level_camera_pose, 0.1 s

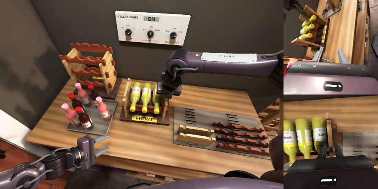R 130 547 446, 4 94 33, 99 0 -11, 24. L -161 602 213, 63 54 55, -1 72 -69, 47. Base. Head -12 50. Camera 725, 0 77 64, 100 0 0
R533637362504594533599500489024 L460651303563554555499572431047 B500500500 E500500

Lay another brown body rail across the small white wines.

R533631362504594533599500488024 L460650303 E501500
